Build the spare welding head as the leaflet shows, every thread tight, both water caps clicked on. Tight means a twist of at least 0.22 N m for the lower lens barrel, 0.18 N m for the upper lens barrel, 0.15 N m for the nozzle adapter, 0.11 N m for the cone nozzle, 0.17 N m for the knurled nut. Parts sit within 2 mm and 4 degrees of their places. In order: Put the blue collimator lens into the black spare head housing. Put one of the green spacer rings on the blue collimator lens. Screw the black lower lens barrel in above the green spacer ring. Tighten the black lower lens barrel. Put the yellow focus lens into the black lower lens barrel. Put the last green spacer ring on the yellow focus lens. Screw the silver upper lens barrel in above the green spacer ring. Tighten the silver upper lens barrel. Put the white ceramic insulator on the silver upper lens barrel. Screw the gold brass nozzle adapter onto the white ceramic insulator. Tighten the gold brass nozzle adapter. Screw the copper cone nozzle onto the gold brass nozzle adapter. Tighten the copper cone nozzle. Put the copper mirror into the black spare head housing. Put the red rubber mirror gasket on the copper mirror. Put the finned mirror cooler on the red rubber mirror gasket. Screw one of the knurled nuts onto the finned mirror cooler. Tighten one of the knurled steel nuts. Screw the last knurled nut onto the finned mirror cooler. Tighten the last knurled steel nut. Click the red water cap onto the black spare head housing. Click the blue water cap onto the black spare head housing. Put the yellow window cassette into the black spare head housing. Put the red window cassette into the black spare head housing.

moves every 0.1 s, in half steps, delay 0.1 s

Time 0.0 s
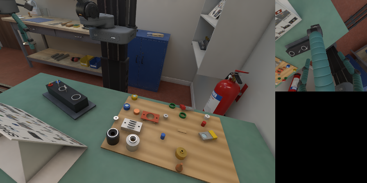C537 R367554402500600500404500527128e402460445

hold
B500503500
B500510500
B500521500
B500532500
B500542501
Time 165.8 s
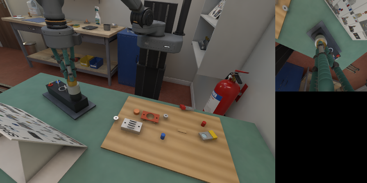C537 R432574374500600500445500416023e468477414

R498500500500604500500
R498500500500606500504
R498500500500606500500
R498500500500606500500
R498500500500604500500
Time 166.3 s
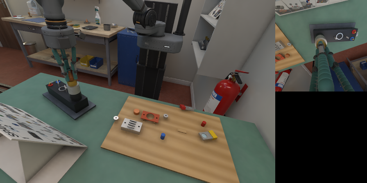C537 R432574374500600500400500499023e470477412

R498500500500604500500
R498500500500606500500
R498498500500604500500
R498498500498604500500
R500498500498604500500
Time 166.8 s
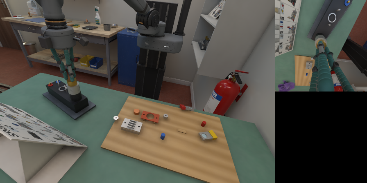C537 R431574374500600500444500583023e472479411

R500498500500606500500
R500498500500604500500
R500498500500604500500
R500498500500606500500
R500498500500604500500
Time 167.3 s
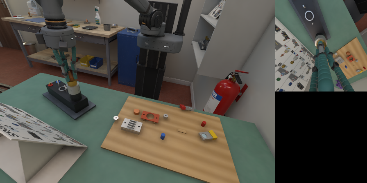C537 R431574374500600500538500593023e474481410

R500498500500604500500
R500498500500604500500
R500498500500604500500
R500498500500606500500
R500498500500604500500
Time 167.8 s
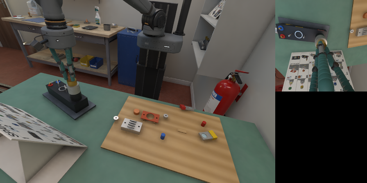C537 R431574374500600500598500520023e475483409

R500498500500604500500
R500498500500606500500e511518498
R500498500500598500500
R500498500500560500500
R500498500498522500500
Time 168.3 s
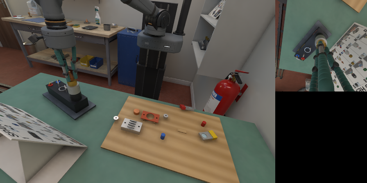C537 R431574374500600501575500434023e477487409

hold
hold
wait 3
R498496498
hold
hold
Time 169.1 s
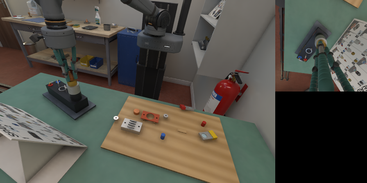C537 R431574374501600500572500431023e477488409

R500496500500500502510
R500496498500494502509
R498496498500458500500
R500502500500418500500
R500502502500398500500
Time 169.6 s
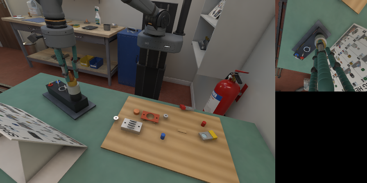C537 R431573374500600500585500448032e477487409

R502500502500394500500
R500498500500394500500
R500500500500394500500
R500502500500396500500
R500500500500398500500
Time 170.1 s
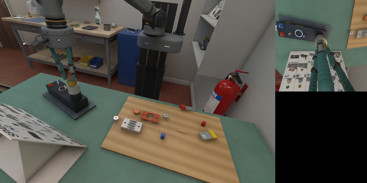C537 R431573374500600500590500543032e476483409

R500500500500396500500
R500500500500396500500
R500500500500396500500
R500500500500396500500
R500500500500396500500
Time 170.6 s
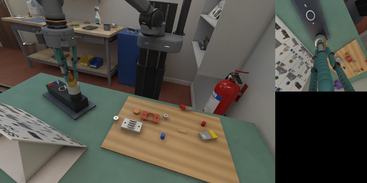C537 R431573374499600500515500599032e474480410

R500500500500394500500
R500500500500396498500
R500500500500396500500
R500500500500396500500
R500500500500396500500
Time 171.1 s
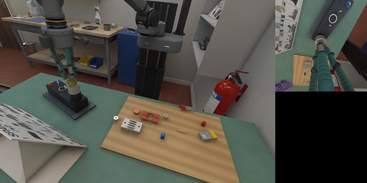C537 R431573374500600500426500567032e472478411

R500498500500396500500
R500500500500396500500
R500500500500396500500
R500500500500394500500
R500500500500396500500
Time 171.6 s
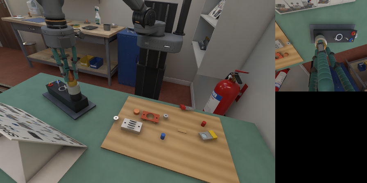C537 R431573374500600500403500476032e470477413

R500500500502396500500
R500500500502396500500
R500500500500402500484
R500500502500438500500
R500500500500484500500
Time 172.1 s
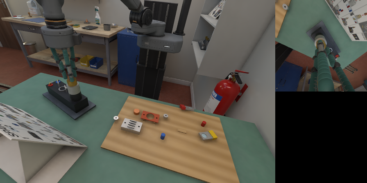C537 R431573374500600500461500408028e468476414

R500500498500540500500
R500500500500584500500
R500500500498602500500
R500500500498604500500
R500500500500604500500
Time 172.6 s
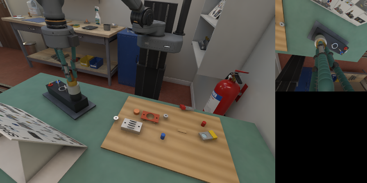C537 R431573374500600500417500444023e468476414

R500500500500606498504
R500500500498606500500e512506492
R500500498498606500500
R500500498500604500500
R498500498500604500500
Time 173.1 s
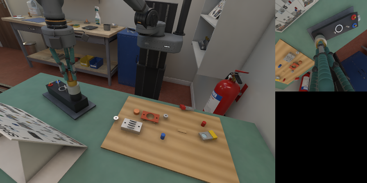C537 R431573374500600500407500538023e471478412

R498500498500604500500
R498498498500606500500
R498498498498606500500
R498498498498606500500
R498498498500604500500
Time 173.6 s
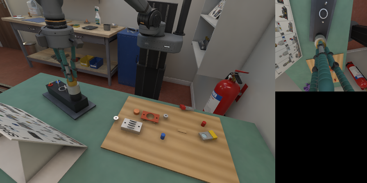C537 R431573374500600500480500598023e473479411

R498498500500604500500
R498498500500604502500
R498498500500604502500
R498498500500604500500
R498498500500606500500
